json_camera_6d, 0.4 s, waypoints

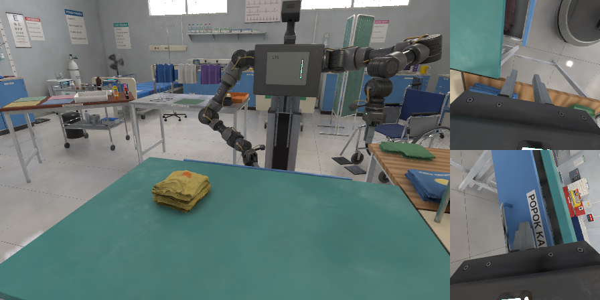R 174 113 1237, 36 65 -66, -12 -67 -73, 0. L 597 -44 1049, -2 95 31, 27 -29 92, 33. Base. Camera 1277, 0 -93 -37
{"right": {"position": [0.174, 0.113, 1.237], "rotation": [0.924, -0.344, 0.167, -0.119, -0.675, -0.728], "gripper": 0.000}, "left": {"position": [0.597, -0.044, 1.049], "rotation": [-0.962, -0.103, 0.254, 0.273, -0.293, 0.916], "gripper": 0.033}, "base": [0.000, 0.000, 0.000]}

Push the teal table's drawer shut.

{"right": {"position": [0.163, 0.128, 1.201], "rotation": [0.929, -0.335, 0.159, -0.121, -0.678, -0.725], "gripper": 0.000}, "left": {"position": [0.597, -0.043, 1.048], "rotation": [-0.962, -0.103, 0.254, 0.273, -0.296, 0.915], "gripper": 0.033}, "base": [0.000, 0.000, 0.000]}
